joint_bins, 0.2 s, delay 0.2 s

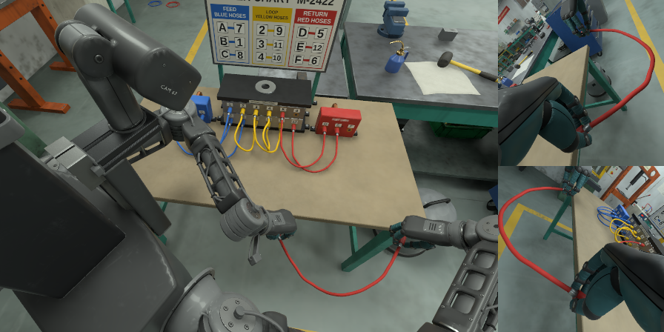R joints 51 67 -37 69 110 -101 -95, 497 -500 961, 6 3 -100, -7 100 2, 11, tips 16 31 124, 24 56 126, 6 58 125, -10 43 56. L joints 88 -6 -92 112 49 -88 83, 307 -207 964, 6 4 -100, -82 58 -2, 11, tips 14 -31 125, 24 -56 125, 6 -58 126, -10 -43 56. Torso joints 307. Base. Camera 61 -279 1652, 47 34 -82, 59 -81 0

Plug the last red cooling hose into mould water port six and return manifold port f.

129 127 128 127 127 127 127 0 128 128 128 128 128 128 128 128 128 128 128 128 128 127 128 127 128 128 128 1 128 128 128 128 128 128 128 128 128 128 128 128 128 162 146 128
